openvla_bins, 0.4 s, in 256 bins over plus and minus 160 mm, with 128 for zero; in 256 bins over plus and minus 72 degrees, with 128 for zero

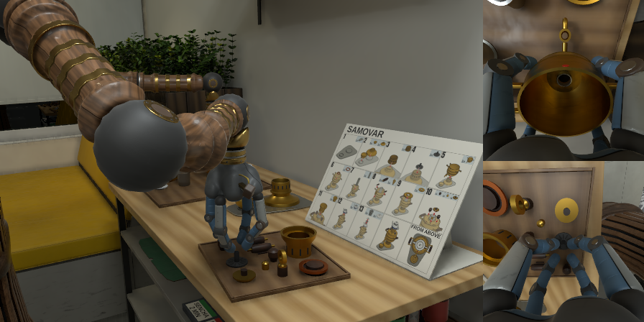R -12 177 992, 4 97 22, -89 -7 46, 28, tips 0 -24 179, 24 0 179, 0 24 179, -24 0 179. L -103 -27 1798, 4 98 22, -94 -4 33, 143, tips 0 82 179, 80 1 179, 1 -80 179, -83 1 179. Base. Camera 451, -4 -98 -22

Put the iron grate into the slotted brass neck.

127 131 128 128 128 128 37 128 128 128 128 128 128 128 128 128 128 128 128 128 128 128 128 128 128 166 128 128 128 128 128 128 128 128 128 128 128 128 128 128 128
